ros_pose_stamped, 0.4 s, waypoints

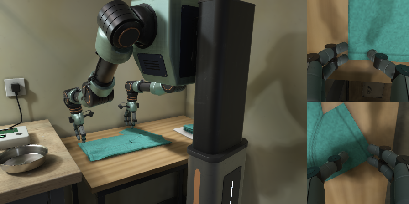R 619 -204 34, 6 6 -100, 98 -19 4, 32, tips 0 -25 145, 12 24 147, -12 24 147. L 608 113 34, 2 -15 -99, -98 19 -5, 32, tips 0 25 145, 12 -24 147, -12 -24 147. Base. Camera -493 638 520, 71 -66 -24, -68 -73 1
right_pose: {position: {x: 0.6187, y: -0.2045, z: 0.0343}, orientation: {x: -0.770, y: -0.636, z: -0.040, w: 0.004}}
right_gripper: {position: 0.0318}
right_thumb: {thumb_x: 0.0000, thumb_y: -0.0250, thumb_z: 0.1454}
right_index: {index_x: 0.0115, index_y: 0.0238, index_z: 0.1465}
right_middle: {middle_x: -0.0115, middle_y: 0.0241, middle_z: 0.1468}
left_pose: {position: {x: 0.6082, y: 0.1132, z: 0.0344}, orientation: {x: 0.633, y: -0.770, z: 0.063, w: 0.040}}
left_gripper: {position: 0.0317}
left_thumb: {thumb_x: 0.0000, thumb_y: 0.0247, thumb_z: 0.1455}
left_index: {index_x: 0.0115, index_y: -0.0240, index_z: 0.1468}
left_middle: {middle_x: -0.0115, middle_y: -0.0241, middle_z: 0.1467}
base: {forward: 0.0000, left: 0.0000, turn_left: 0.000}

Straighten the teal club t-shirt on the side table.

right_pose: {position: {x: 0.6178, y: -0.2043, z: 0.0192}, orientation: {x: -0.771, y: -0.636, z: -0.040, w: 0.005}}
right_gripper: {position: 0.0322}
right_thumb: {thumb_x: 0.0000, thumb_y: -0.0255, thumb_z: 0.1454}
right_index: {index_x: 0.0115, index_y: 0.0244, index_z: 0.1465}
right_middle: {middle_x: -0.0115, middle_y: 0.0242, middle_z: 0.1467}
left_pose: {position: {x: 0.6082, y: 0.1134, z: 0.0193}, orientation: {x: 0.632, y: -0.771, z: 0.060, w: 0.039}}
left_gripper: {position: 0.0322}
left_thumb: {thumb_x: 0.0000, thumb_y: 0.0249, thumb_z: 0.1458}
left_index: {index_x: 0.0115, index_y: -0.0243, index_z: 0.1469}
left_middle: {middle_x: -0.0115, middle_y: -0.0244, middle_z: 0.1468}
base: {forward: -0.0001, left: 0.0001, turn_left: 0.000}
